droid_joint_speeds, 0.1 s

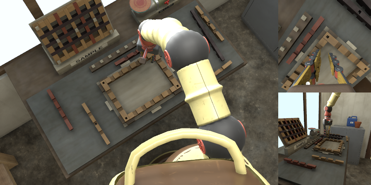R joints -12 34 36 79 0 31 36, 619 126 97, 0 0 -100, -40 -92 0, 23. Torso joints 410. Camera 73 235 1479, 28 -3 -96, -15 -99 -1

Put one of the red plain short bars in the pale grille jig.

[-0.18, 0.30, -0.16, -0.35, -0.02, 0.19, 1.55, 0.82, 0.000]
